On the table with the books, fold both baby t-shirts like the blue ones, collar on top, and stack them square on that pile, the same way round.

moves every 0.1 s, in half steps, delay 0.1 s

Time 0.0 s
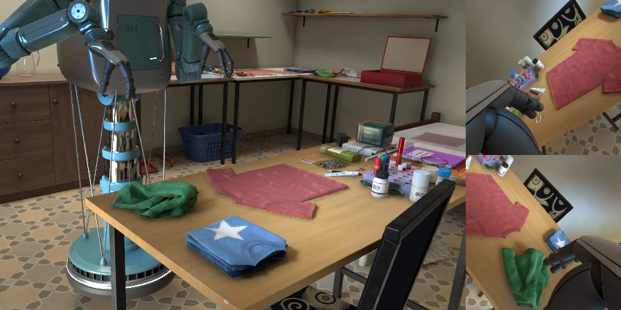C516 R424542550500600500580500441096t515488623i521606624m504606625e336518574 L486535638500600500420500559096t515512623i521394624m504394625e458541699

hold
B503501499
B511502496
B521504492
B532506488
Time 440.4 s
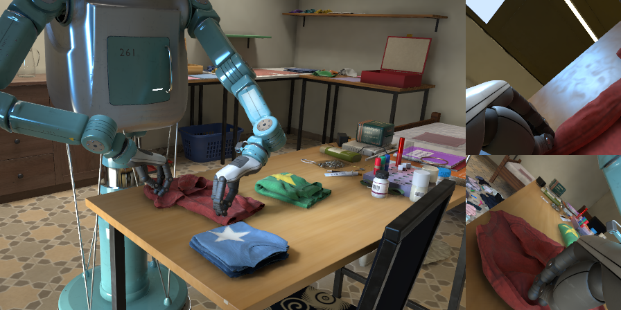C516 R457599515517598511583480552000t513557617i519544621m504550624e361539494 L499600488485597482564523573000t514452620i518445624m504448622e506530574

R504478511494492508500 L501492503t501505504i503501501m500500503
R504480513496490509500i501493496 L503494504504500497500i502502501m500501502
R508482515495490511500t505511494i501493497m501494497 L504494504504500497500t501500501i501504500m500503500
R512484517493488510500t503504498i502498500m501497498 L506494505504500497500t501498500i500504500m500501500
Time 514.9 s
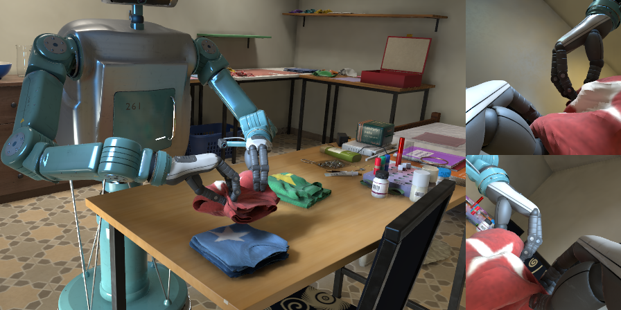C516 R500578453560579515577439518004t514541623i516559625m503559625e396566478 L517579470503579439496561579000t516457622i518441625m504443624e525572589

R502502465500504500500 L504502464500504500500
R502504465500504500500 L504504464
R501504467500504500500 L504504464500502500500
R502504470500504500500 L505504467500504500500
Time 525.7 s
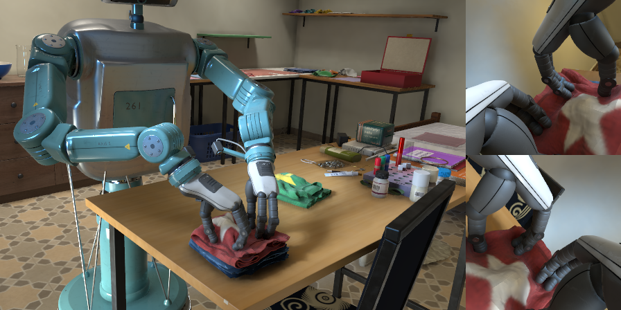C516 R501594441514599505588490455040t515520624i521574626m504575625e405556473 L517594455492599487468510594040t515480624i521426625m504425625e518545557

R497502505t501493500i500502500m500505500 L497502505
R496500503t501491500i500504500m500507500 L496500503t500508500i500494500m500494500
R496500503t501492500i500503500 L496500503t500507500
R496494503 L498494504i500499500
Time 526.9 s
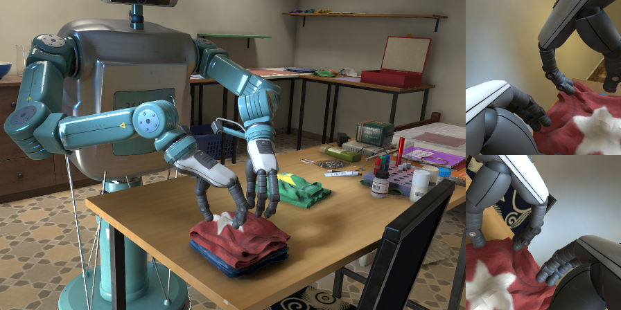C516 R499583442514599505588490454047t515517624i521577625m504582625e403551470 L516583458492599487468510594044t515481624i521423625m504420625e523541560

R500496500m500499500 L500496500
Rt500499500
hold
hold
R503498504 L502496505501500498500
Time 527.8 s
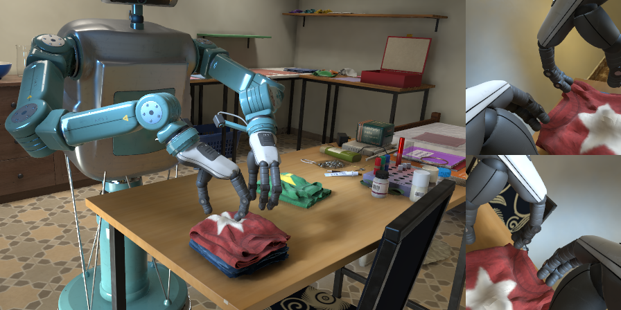C516 R501580445514599505590490457053t515513624i521580626m504581625e404551470 L519580462494599486469511594052t515487625i521420625m504419625e527541564

R521480535496492500500i500501500 L523482547502504496500t500501500i500499500m500499500e542492541
R521482539496490500500i500501500 L525482553500504496500i500499500e542494546
R522486540496490500500t500499500i500501500m500501500 L524486555500504496500t500501500i500499500
R522488540496490500500 L524488555500504496500
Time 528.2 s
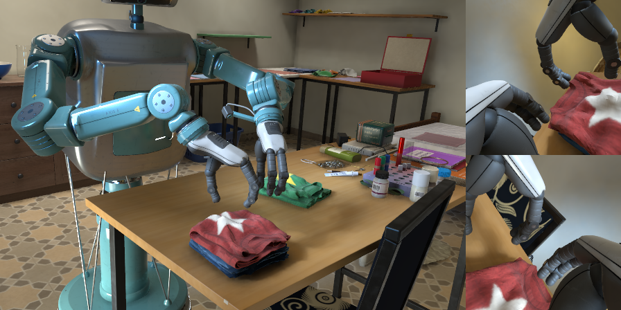C516 R505576453513599502592488463054t515512624i521581626m504582625e407550471 L524576473497599486472512595054t515488625i521418625m504418625e536540574

R521492542497490501500t500498500i500501500 L524494555502506496500t500501500i500499500m500499500
R523496543498490499500 L525496553501506498500
R523498543496490498500i500501500m500501500 L527500554499506497500t500501500i500499500m500499500
R525502548496488498500 L530502557
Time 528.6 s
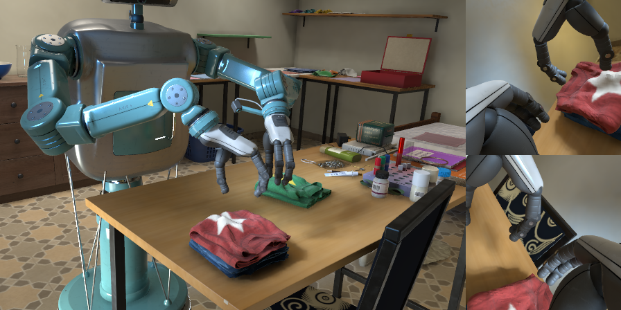C516 R510575462513599501595487470057t514511624i521582626m504582625e411550472 L529575485499599486476513596056t515489625i521418625m504418625e542541585

R527502554498488499500i500501500 L532502561499504497500t500501500i500499500m500499500
R530504557498488499500 L533502563499506497500
R530504560498486499500t501499500i500501500m500501500 L534504566499508497500t500502500i500499500m500499500e524492572
R531502563496484498500 L536504567501508498500
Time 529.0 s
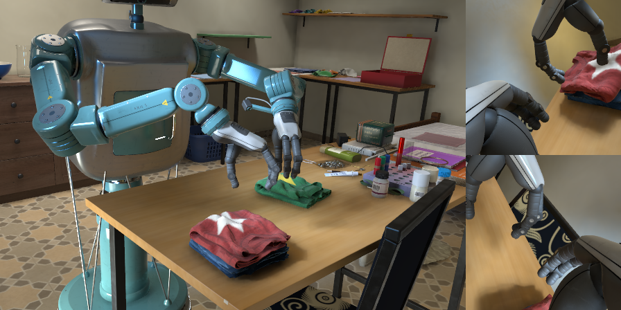C516 R516576474514599500597486480058t515511624i521583626m504583625e416552475 L536576498501599485480515597058t515489625i521417625m504417625e547541599

R533502563496486498500i500501500m500501500 L538504568500506500500i500499500m500499500
R532504565498486499500t500499500 L536504567498506499500
R530506564499486497500i500501500m500501500e530498517 L536506567499506497500i500499500
R530506562499486497500 L534506566499506497500
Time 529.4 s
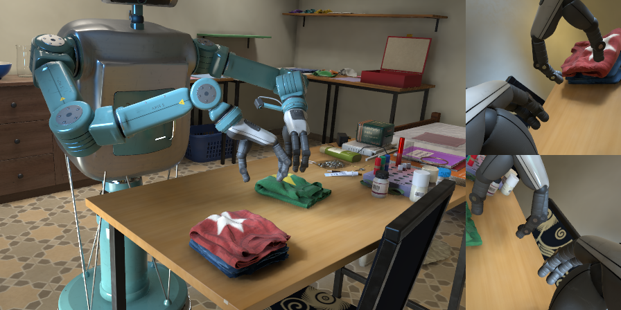C516 R523576487515599500598485490059t515510624i521584626m504584625e423552479 L543576512501599484485516598059t515491625i521416625m504416625e550539615

R530506560499486497500t500499500i500501500 L531506563498506499500i500499500m500499501
R529508559498486499500 L530506560498506499500
R526506555498488499500t500499500i500501500m500501500 L529508555500506500500m500499500
R523506547499488497500 L523508547500506500500
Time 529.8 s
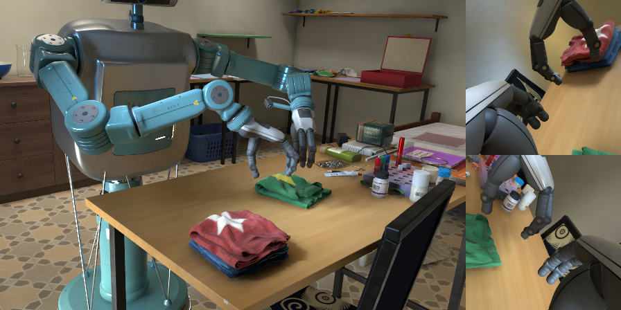C516 R529578500516599500599484500061t515509624i521585626m504585625e429552484 L550578525501599483490517598060t515491625i521415625m504415626e549536629

R521508544501490498500t500499500 L521508544498504499500t501501500
R518512540501490498500 L518510540498504499500
R518512540501490498500t500499500i500501500m500501500 L514514538
R519518538501490498500 L513520536500504500500t500501500
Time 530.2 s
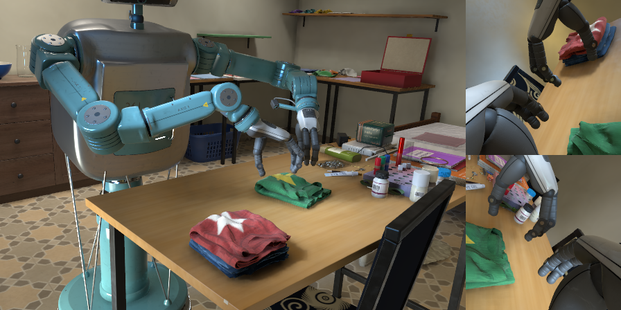C516 R533580509517598502598482508062t515508624i521585626m504585625e433553488 L554580534501598482492518598061t515491625i521415625m504415625e548534638

R517522538499492497500t500499500 L513524536500504500500i500499500
R517528538498492499500 L513526536498504499500
R516528535501492498500t500499500i500501500m500501500 L513528533
R515528532501492498500e513498511 L512528530499502502500
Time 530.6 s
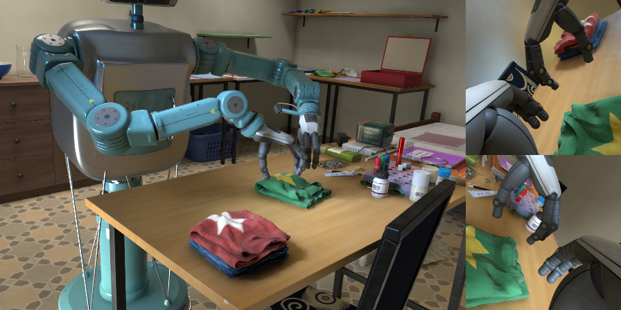C516 R536584516518598503597482513063t515508624i521586626m504586625e435555491 L556584540501598481495519598062t515492625i521414625m504415625e546533643

R513528529501492498500e512488504 L511528528499504502500m500499500
R512524526500494500500e513484502 L508526524
R509522522500496500500t500499500e511486501 L506522519498502499500
R506514514501496498500e507488499 L504516513
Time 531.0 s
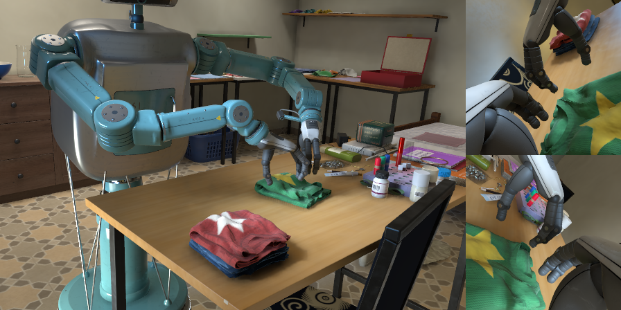C516 R539591522519598504597481518065t515507624i521587626m504587625e438553493 L558591546500598480497520598063t515492625i521414625m504414625e544533648

R505510507e505490498 L503510508
R503504504
hold
L502500501
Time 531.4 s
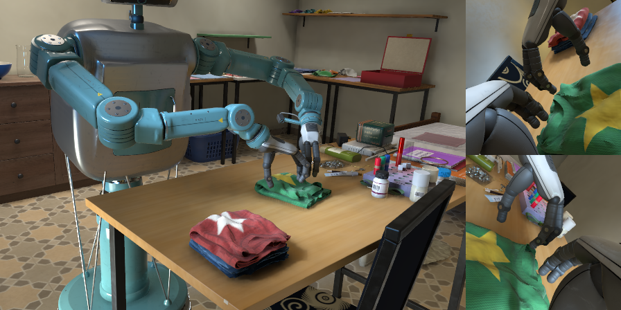C516 R540592523519598504596480519065t515507624i521587626m504587625e439551493 L558592547501598480497520598063t515492625i521414625m504414625e544533648

hold
L500500500
R500502500 L498502499
R500506500e501494498 L498506499
R499512502e502492496 L500512500
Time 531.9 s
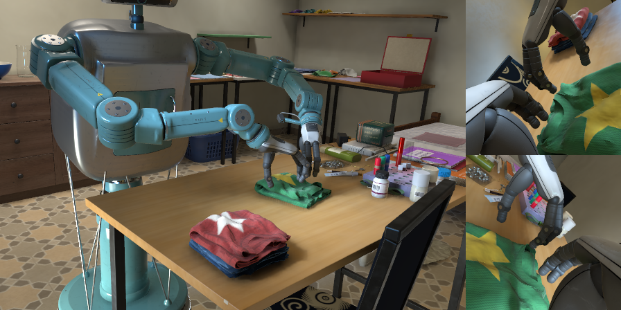C516 R540592523519598505596480519065t515507624i521587626m504587625e439551493 L558592547501598480497520598063t515492625i521414625m504414625e544533648

R497518501e499496497 L500518500
R498524499e501500498 L499524502
R498528499 L499526502
R499526502e502500501 L497526501
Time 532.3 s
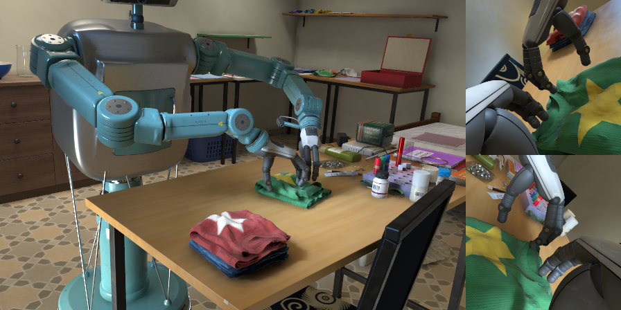C516 R539596523519598504596480519065t515507624i521587626m504587625e439551492 L558596548501598480497520598063t515492625i521414625m504414625e544535648

R498524504e502496501 L497524501
R499520502e502498501 L499522502
R498516499 L500516500
R500510500t500503500i500499500m500499500 L498510499t500499500i500501500
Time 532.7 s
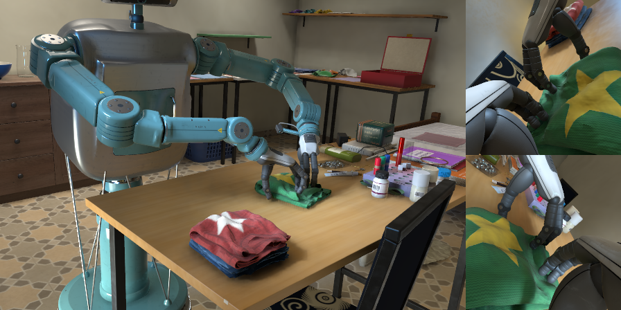C516 R539601524519598504596480519065t515507624i521587626m504587625e439551493 L558601548501598480497520598063t515492625i521414625m504414625e544536647

R503506499t500507500i500497500m500498500 L499508497t500494500i500505500m500502500
R504506500t501513500i500492500m500496500 Lt501486499i499509500m500505500
R506506501499500497500t501522498i499487499m500493499 L500508496497500501500t502476497i499515499m500508499
R506504501500500496500t501521497i499487498m500492499 L501506494494500499500t502477496i499514498m500509498
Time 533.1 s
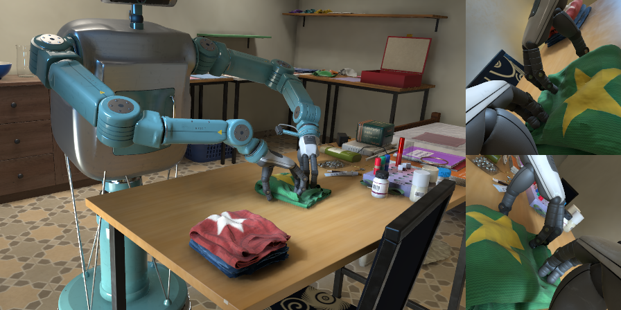C516 R539602524519598504596480519054t515514624i521582626m504584625e439551493 L558602547501598480497520598051t515485624i521421625m504417625e544536647

R504502502501500494500t499494500i500502500m500498500 L500504496494500499500t499506500i500496500m500501500
R504500502501500494500t499488502i501505501m500499501 L500500496494500499500t499512502i501492501m500500501
R504500500 L500500496496500500500i501490501
R504504500502500496500t500496501i500499500m500498501 L501502498496500500500t499506501i501499500m500503500
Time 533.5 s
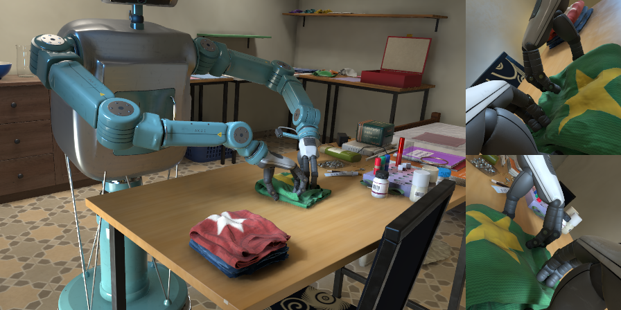C516 R540602524523597505595477519044t515520624i521578625m504579625e439552493 L558602546501597476497524597041t516478623i521423625m504421625e544537647

R504506500503500495500t500497500 L501504498495500502500t499505501i500502500m500503500
R503506499501500494500t500501500i500499500m500499500 L501506498495500502500t499501501i500505500m500504500
R504508500501500494500t501508499i500497499m500499499 L502508496494500499500t500497500i500502500m500500501
R504508500501500494500t501518498i500491499m500496499 L502508496494500499500t501486498i499507499m500503499
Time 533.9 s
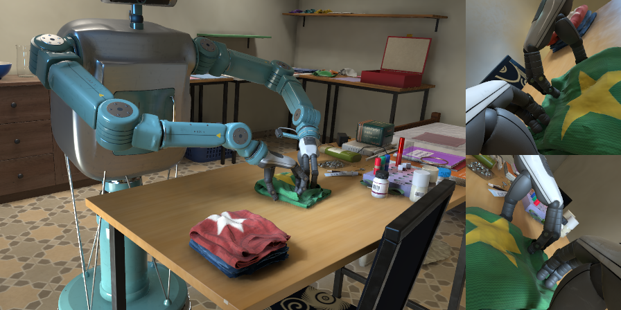C516 R541601524526596506595474519047t515516624i521578625m504578626e438553493 L558601545500596473497527596043t515482624i521423625m504424625e544537647

R504508500502500492500t502526494i499484497m500492498 L500510496493500501500t501476495i499512498m500506499
R504504500502500492500t502528491i499482496m500489498 L498508495491500500500t502471491i499518496m500510497
R504500500502500492500t502518494m500491498 L497502496489502499500t501480493m500509498
R502500501501500494500t500504500i500495500m500495500 L499498497t500493498i500507499m500506499
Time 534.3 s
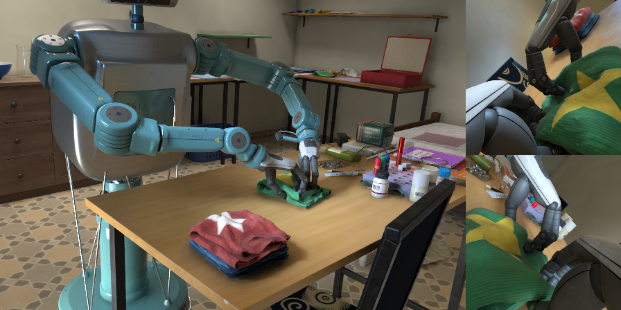C516 R542602525531595507593468519007t517543619i520563623m504568623e437556494 L558602544501594467497533594008t517457619i520436623m504431623e543539647

R501502498500500496500t499497503i500498501 Lt499502502i500503500m500502501
R500500500t499494503i501499501m500499501 Lt499505503i500501501
Rm500499501 Lt499505503i500500501
Rt500496502i500500501 Lt500505502i501499501m500501501
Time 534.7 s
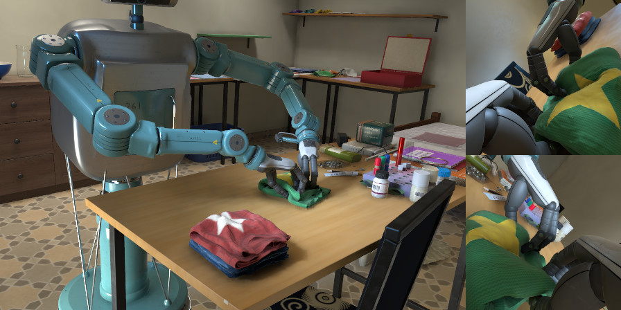C516 R543602524534594507592466519010t516539622i521562624m504565624e436556494 L558602544501594465498535594010t516460621i520437624m504434624e543539648

Rt500496502i500501501
Lt500503501
Rt500498501 Li500499500
Lt499502501
Rt500499500 Lt500502501i500499500
Lt500502501
Rt500499500i500501500 Li500499500
hold
Lt500502500
hold
Rt500499500
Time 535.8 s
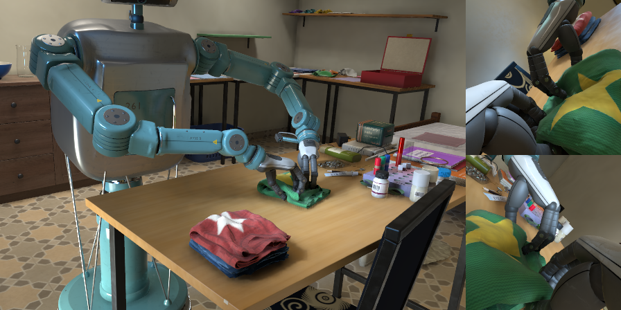C516 R543602525534594507592466519016t515533624i521564625m504565625e436556494 L558602544501594465498535594016t516466623i521435625m504435625e543539648

hold
Ri500501500 L500502500498500499500t499503501i500499501
R500502500501500498500t500496501i500502501m500501501 L500502500496500500500t499505501i500498501m500499500
R500502500501500494500 L500502500496500500500t499506501i500499500
R498502499502500492500t500495500i500502500 L500504500493500501500t500506501
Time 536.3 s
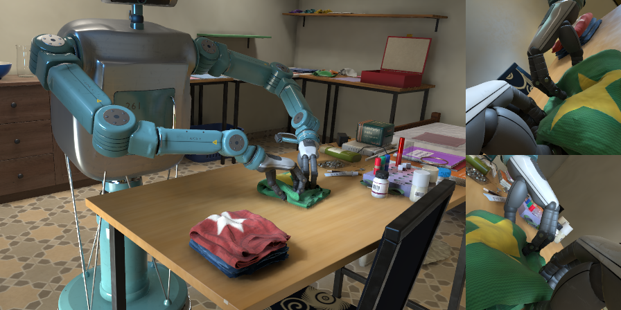C516 R543602525536593508591464519019t515532624i521566626m504566625e436557494 L558602544501593463498537593018t515467624i521433625m504434625e543539648

R498504499503500490500t500498500i500498500m500498500 L499506502491500500500t500502501i500501500
R499506497501500489500m500497500 L499506502489500499500t500497500i500504500m500502500
R499506497501500489500t500501501i500496500m500496500 L499506502489500499500t501490497i500508498m500504499
R501506498503500490500t501506499i500495498m500498499 L500506500490500502500t502481493i499514495m500508497
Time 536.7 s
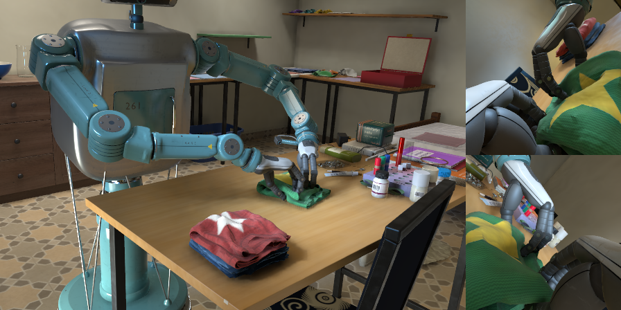C516 R542602525541591509589458518018t515531624i521564626m504564625e434560494 L558602544501590457498543590015t515465623i521436625m504435625e541541649

R500506500503500490500t501516495i500489496m500494497 L500504500490500502500t503476489i499517493m500510496
R498504499503500490500t503524490i499483493m500491496 L500502500489500499500
R498502499503500490500t503523490i499484494m500491497 L502502501489500499500t503480491
R501502498501500489500 L502502501489500499500i499516495
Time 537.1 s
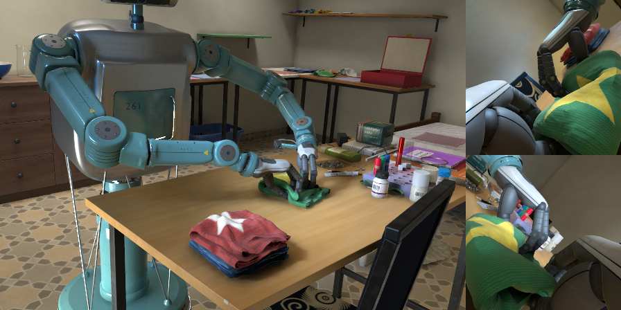C516 R543602525549587511585450517004t516540622i521559624m504560624e431564494 L558603544501587450498550587004t516458621i521440624m504439623e537548652

R501502498501502489500t503521490i499484494 L500502500489500499500t503480491m501507498
R500502500503502490500t503522490i499483493m501492497 L500500500491498500500t503479491i499517494
R500502500503500490500m501491497 L500500500491498500500t503478490i500518493m501508497
R500502500502500492500t503522490i500482493 L500502500491500500500m500509497
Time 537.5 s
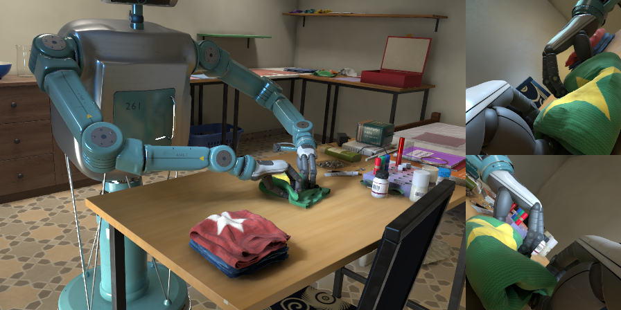C516 R543602525555583512581444516004t516541622i520559624m504559625e428568496 L558602544501583444498556583003t515458622i520439625m505439624e533554653

R500502500501500494500t503523490 L502502501494500499500t503478489i500519492
Rm500490496
Rt502524489i498481492 L501502498498500499500t503477489
Rm500489495 Lm501509496
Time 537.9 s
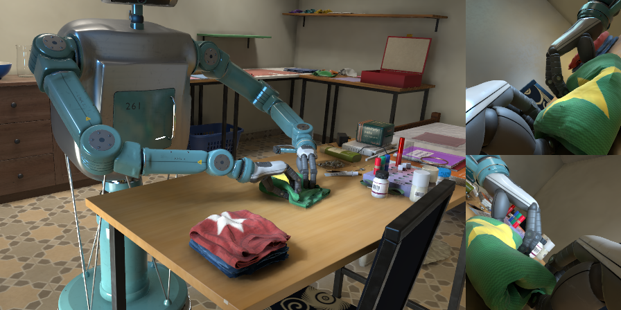C516 R543602525557581512580442516003t517541622i523558625m504559625e428569497 L558602544502581441498559581003t516458622i521439625m504440625e532557653

hold
L500500500
R500498500t502525488
R500496500501500498500 L500496500
R500492500 L500492500
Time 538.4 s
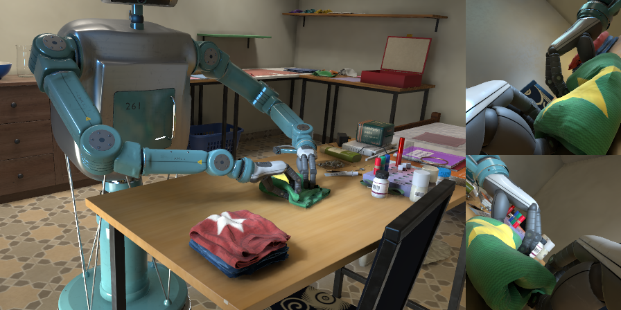C516 R543602525557581512580442516003t517541622i523558625m504559625e428569497 L558603544502581441498559581003t516458622i521439625m505440625e531557653

R500488500 L500486500497500501500
R500482500499500497500 L500482500
R500478500 L500480500497500501500
R500478500502500496500 L500478500498500499500
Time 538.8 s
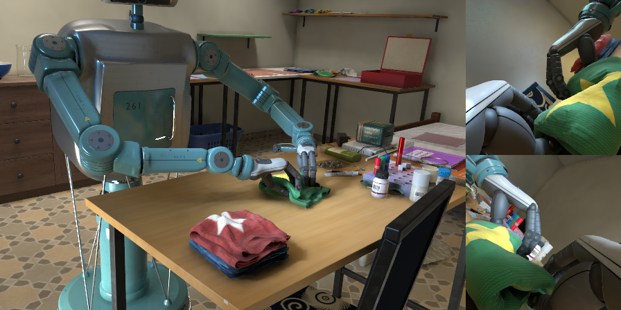C516 R543599525559580512579440516003t517541622i523558625m504559625e427569496 L558599544501580440498560580003t516458622i521439625m505440625e532555654

R501480498 L500480500496500500500
R500484500501500498500 L500484500
R500488500 L500488500
R500492500 L500490500
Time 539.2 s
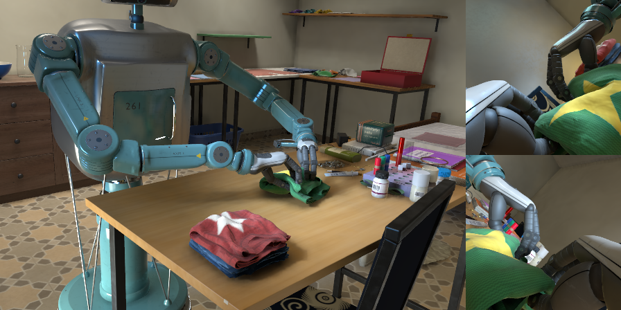C516 R543596525560579513578439515003t517541622i523558625m504559625e427568495 L558596544501579439498561579003t516458622i521439625m505440625e532555655

hold
hold
hold
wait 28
R499494497 L499494497
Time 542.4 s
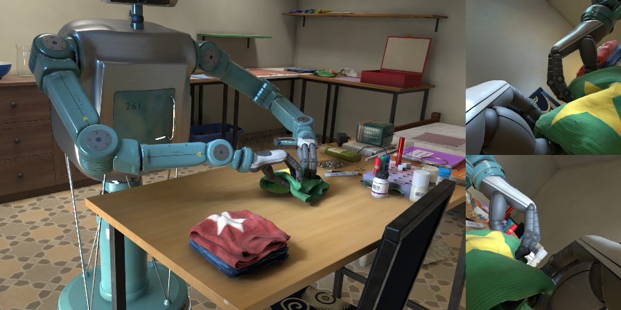C516 R543595525560579513578439515003t517541622i523558625m504559625e427568495 L558595544501579439498561579003t516458622i521439625m505440625e532554655

R496486494 L498488495
R496478489 L498478490
R496470485501502498500 L498470486500502500500
R494464481 L496464480
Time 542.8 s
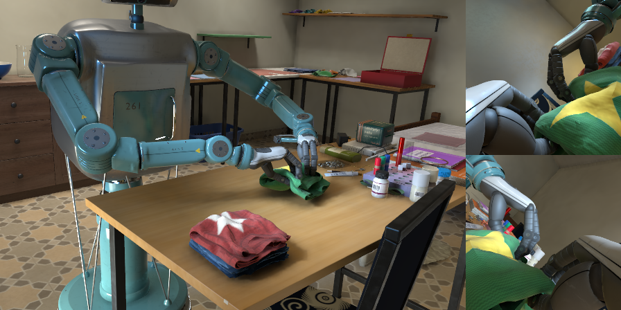C516 R543590523560579513577439515003t517541622i523558625m504559625e426567493 L558590542501579439498562579003t516458622i521439625m505440625e534551655

R492460476500502500500 L494460477500502500500
R491458473 L494458472500502500500
R491462473500502500500 L494460472500502500500
R489468472 L494466472500504500500
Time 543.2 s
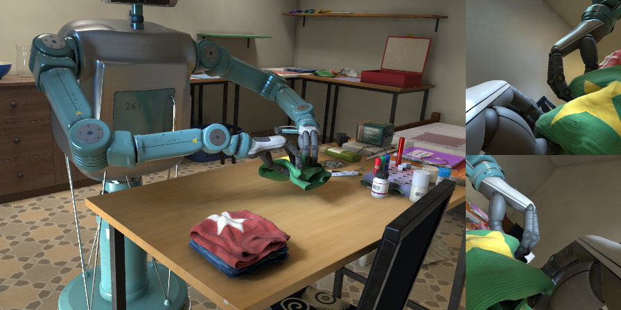C516 R541582517560579512578438514003t517541622i523558625m504559625e424563488 L556582536500579439500561579003t516458622i521439625m505440625e539545652

R489472472500502500500 L494472472
R487478467500504500500 L491478469
R487482464 L488482465498502499500
R484484461500502500500 L485484459498504499500
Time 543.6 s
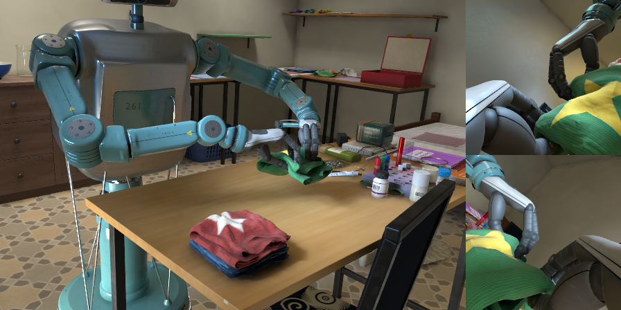C516 R538578512561579511578438512003t517541622i523558625m504559625e422561484 L555578531499579439501561579003t516457622i521439625m505440625e541542648

R481486457498502499500 L484486456
R477488453500504500500e473476469 L482486451500502500500
R476486450e471472468 L478486446500504500500
R473488446500502500500e469470469 L477486444
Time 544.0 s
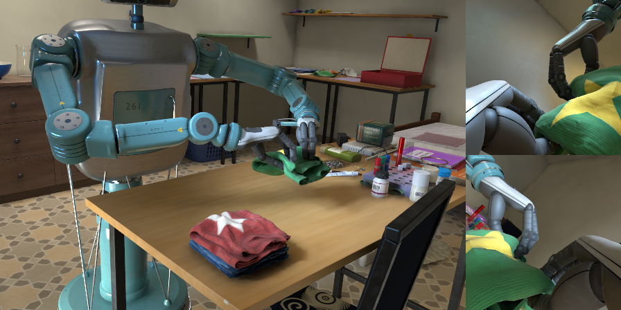C516 R534574502561579509578438510003t516541622i523558625m504559625e417557478 L551575521498579438503562579003t516457622i521439625m505440625e545541641

R472488444500502500500 L477488444500504500500
R472490444500504500500 L474488445e513492446
R474490445500504500500 L474492445502502501500e504520451
R473492446 L475490443500502500500e499532448
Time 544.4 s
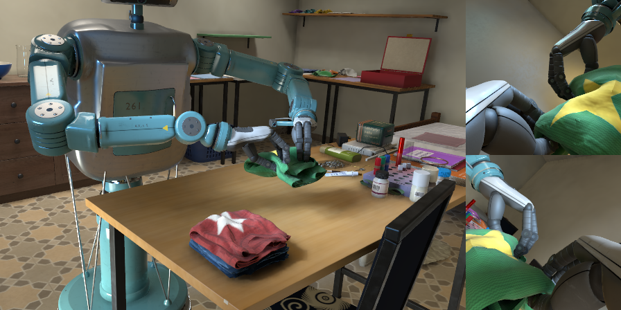C516 R528572489561579508578438509003t516541622i523558625m504559625e409549471 L545572508496579439505561579003t516457622i521439625m505440625e549538627

R472492444499502502500 L474490440499502502500
R470494443499504502500 L475492443500502500500
R472496444500504500500 L475496443500502500500
R474498449 L478496446500502500500
